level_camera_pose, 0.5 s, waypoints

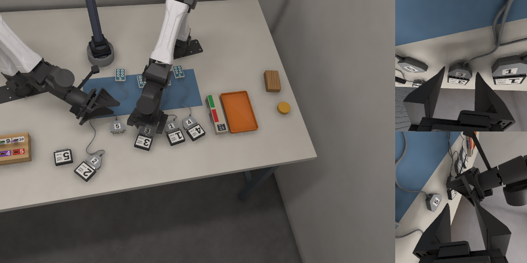R -121 1087 605, 87 36 -33, 40 -91 9, 54. L -2 1164 574, -11 87 -48, 97 0 -23, 68. Camera 1984, 13 89 44, 99 -15 0
R470772401587536467540409509054 L500791393489587452597500477068

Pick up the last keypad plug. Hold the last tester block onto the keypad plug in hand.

R455775385555568452582447519073 L486778393502589454600501506073
